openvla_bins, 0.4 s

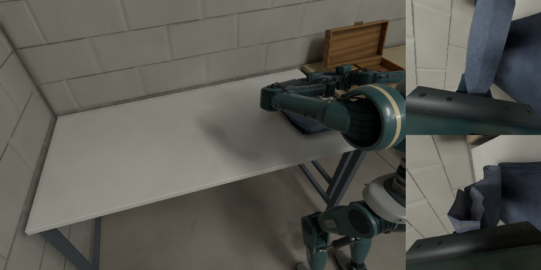R 625 -297 1252, -35 -28 89, 21 91 36, 13. L 500 -263 1235, -9 -34 94, 13 93 35, 15. Base. Camera 1673, -7 -74 -67

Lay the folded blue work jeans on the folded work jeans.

136 160 127 129 127 129 16 136 160 127 128 128 128 19 128 128 128
